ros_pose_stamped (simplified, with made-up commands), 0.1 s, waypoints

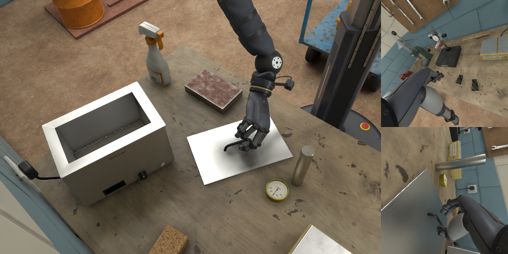R 368 -516 39, 20 -61 -76, 97 22 8, 30, tips 15 24 124, 24 70 125, 7 70 125, -10 40 65, -22 40 58. L 543 -31 338, 0 0 -100, -100 0 0, 96, tips 15 12 123, 21 -106 124, 4 -106 125, -13 -107 122, -28 -104 102. Camera 872 -608 827, -58 -5 -81, 4 99 -9
right_pose: {position: {x: 0.3681, y: -0.5156, z: 0.0388}, orientation: {x: 0.597, y: 0.725, z: -0.184, w: 0.290}}
right_gripper: {position: 0.0303}
right_thumb: {thumb_x: 0.0150, thumb_y: 0.0244, thumb_z: 0.1240}
right_index: {index_x: 0.0241, index_y: 0.0697, index_z: 0.1251}
right_middle: {middle_x: 0.0066, middle_y: 0.0697, middle_z: 0.1251}
right_ring: {ring_x: -0.0097, ring_y: 0.0404, ring_z: 0.0650}
right_little: {little_x: -0.0219, little_y: 0.0397, little_z: 0.0582}
left_pose: {position: {x: 0.5427, y: -0.0314, z: 0.3376}, orientation: {x: 0.708, y: -0.707, z: -0.001, w: 0.000}}
left_gripper: {position: 0.0960}
left_thumb: {thumb_x: 0.0150, thumb_y: 0.0120, thumb_z: 0.1231}
left_index: {index_x: 0.0211, index_y: -0.1056, index_z: 0.1242}
left_middle: {middle_x: 0.0040, middle_y: -0.1062, middle_z: 0.1253}
left_ring: {ring_x: -0.0126, ring_y: -0.1069, ring_z: 0.1215}
left_little: {little_x: -0.0282, little_y: -0.1043, little_z: 0.1022}

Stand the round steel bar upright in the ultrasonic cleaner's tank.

right_pose: {position: {x: 0.3675, y: -0.5086, z: 0.0865}, orientation: {x: 0.595, y: 0.725, z: -0.186, w: 0.291}}
right_gripper: {position: 0.0494}
right_thumb: {thumb_x: 0.0151, thumb_y: 0.0145, thumb_z: 0.1239}
right_index: {index_x: 0.0241, index_y: 0.0789, index_z: 0.1252}
right_middle: {middle_x: 0.0065, middle_y: 0.0791, middle_z: 0.1250}
right_ring: {ring_x: -0.0097, ring_y: 0.0403, ring_z: 0.0651}
right_little: {little_x: -0.0218, little_y: 0.0397, little_z: 0.0583}
left_pose: {position: {x: 0.5421, y: -0.0311, z: 0.3379}, orientation: {x: 0.708, y: -0.707, z: 0.000, w: 0.000}}
